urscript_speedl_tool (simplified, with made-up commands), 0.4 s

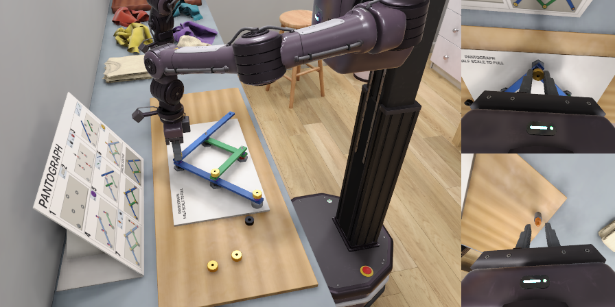R -243 657 1244, 0 100 0, -77 0 63, 29. L -175 686 847, 1 100 0, -15 0 99, 22. Base. Camera 1541, -2 63 77, 100 3 0

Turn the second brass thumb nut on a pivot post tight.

right: speedl(in_tool([0.000, 0.000, 0.000, 0.00, 0.00, 0.00]), a=5)
right: rq_move(188)
left: speedl(in_tool([0.000, 0.000, 0.000, 0.00, 0.01, 1.90]), a=5)
left: rq_move(255)
set_base([0.000, 0.000, 0.000])
